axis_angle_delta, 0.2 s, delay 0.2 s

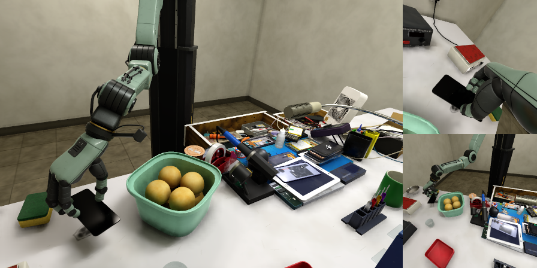R 767 142 95, 0 0 -100, 91 -41 0, 44, tips 18 23 149, 27 84 150, 5 88 151, -16 80 146. Camera 1094 493 516, -86 -21 -47, -27 96 7

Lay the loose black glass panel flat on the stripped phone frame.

position: -2.9 1.7 9.0; rotation: 0.01 0.07 1.00 5.4; gripper: 2.9; thumb: 0.2 1.7 -0.3; index: 0.0 -0.9 -0.2; middle: 0.0 -0.6 -0.2; ring: 0.0 0.0 0.0
